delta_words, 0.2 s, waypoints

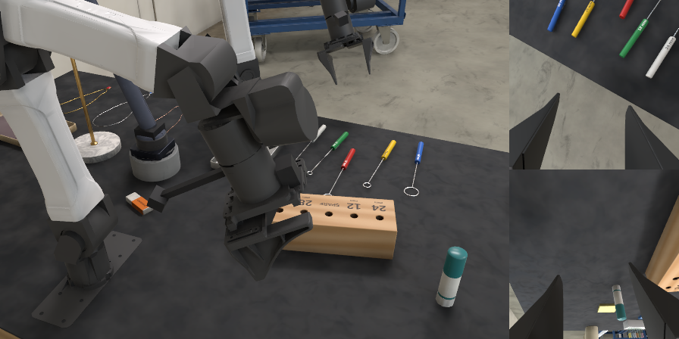R -11 435 457, 39 92 -4, 4 3 100, 75. L 209 445 1043, 26 84 -48, -93 35 13, 75. Camera 557, -2 56 83, 100 3 0

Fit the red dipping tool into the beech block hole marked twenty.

R right 16 down 4 away 37 tipaway 1 ccw 7
